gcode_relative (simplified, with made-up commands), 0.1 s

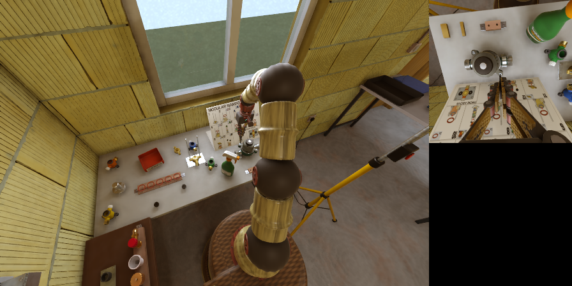R 608 -256 166, 0 0 -100, 7 100 0, 4. Base. Camera 49 160 941, 57 -23 -79, -38 -93 0

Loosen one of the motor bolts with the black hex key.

G91 G1 X-0.2 Y-0.1 Z-1.1 A0.0 B0.0 C0.0 S0.0
